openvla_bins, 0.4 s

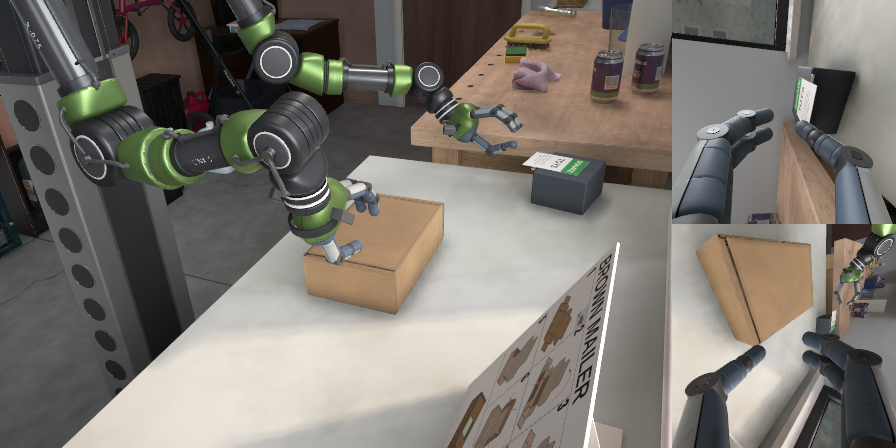R 36 4 868, 49 18 85, 28 -96 4, 40, tips 0 -29 145, 12 28 147, -12 28 146. L 381 -193 1279, 78 33 -53, 1 84 54, 23, tips 0 21 145, 12 -20 147, -12 -19 146. Base. Camera 607, -8 -87 -49

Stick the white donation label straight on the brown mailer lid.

128 128 128 128 128 128 80 128 128 128 128 128 128 128 128 128 129 142 136 128 128 128 48 128 128 128 128 128 128 128 128 128 128 128 128
